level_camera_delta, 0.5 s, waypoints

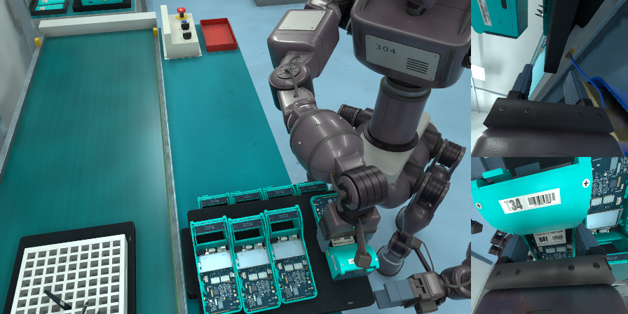R 221 732 545, -3 99 11, -98 -1 -18, 78. L 321 841 474, -98 0 -18, -5 96 29, 56. Camera 859, 0 68 74, 100 0 0

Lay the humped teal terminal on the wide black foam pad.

R495512498500500500490 L500500500
